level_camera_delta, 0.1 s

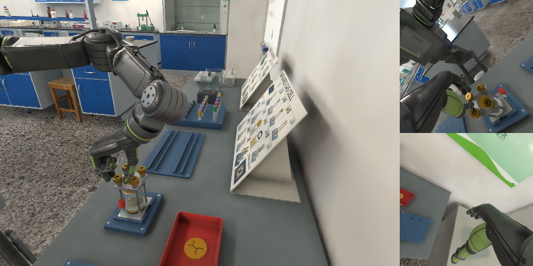R -298 44 41, 0 100 0, 90 0 -44, 96, tips 15 -12 123, 21 106 124, 4 106 125, -13 107 122, -28 104 102. L -180 333 406, -11 99 -8, 97 9 -24, 23, tips 15 -28 124, 23 -66 125, 6 -66 125, -10 -41 62, -22 -40 56. Base. Camera 467, 1 48 88, 100 -1 0

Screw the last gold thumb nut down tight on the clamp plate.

R500500500 L500497502500465500501t501501500i500500500m500500500r500500501l500500500 B500500500
